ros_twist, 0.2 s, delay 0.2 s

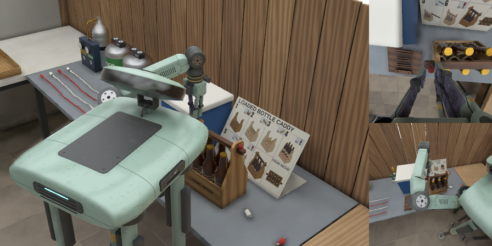R 599 94 326, 0 -1 -100, -27 -96 0, 21. Base. Camera -787 -701 1261, 73 44 -53, 52 -85 0

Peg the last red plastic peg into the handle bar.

twist: {linear: {x: 0.000, y: 0.000, z: 0.000}, angular: {x: 0.00, y: 0.00, z: 0.00}}
gripper: {position: 0.021}
cmd_vel: {linear: {x: 0.000, y: 0.000}, angular: {z: 0.00}}
